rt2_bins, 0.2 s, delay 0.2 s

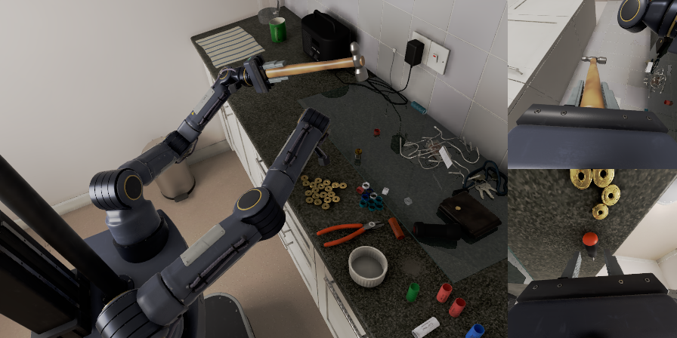R 586 189 40, -16 43 -89, -94 -34 0, 43. L 636 306 287, 59 -75 30, 18 -24 -95, 32. Camera 307 -559 844, 13 68 -72, 92 -35 -17

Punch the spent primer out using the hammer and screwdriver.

0 127 128 120 128 128 128 154 128 128 128 128 128 128 255
